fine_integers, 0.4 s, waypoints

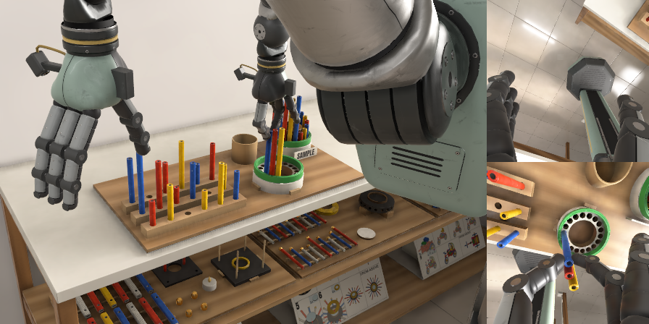R 435 -262 159, -1 -8 -100, -6 -99 8, 7, tips 0 -13 144, 23 86 142, 0 12 146, -23 86 142. L 388 291 324, 0 0 -100, 0 -100 0, 126, tips 0 76 145, 23 -74 147, 0 -74 147, -23 -74 147. Base. Camera -40 701 633, 43 -78 -46, -86 -51 5
43500,-26172,15938,30609,-954,-41,652,0,-1252,14416,2303,8635,14174,0,1170,14572,-2303,8633,14175,38849,29059,32352,31405,10,-30,12610,0,7575,14486,2303,-7410,14653,0,-7409,14652,-2303,-7410,14652,0,0,0

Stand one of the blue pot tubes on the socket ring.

43523,-26176,15908,30612,-957,-42,988,0,-1352,14416,2303,8768,14154,0,1412,14622,-2303,8767,14155,38875,29074,32339,31406,16,-22,12610,0,7575,14486,2303,-7410,14652,0,-7410,14652,-2303,-7410,14652,5,7,2
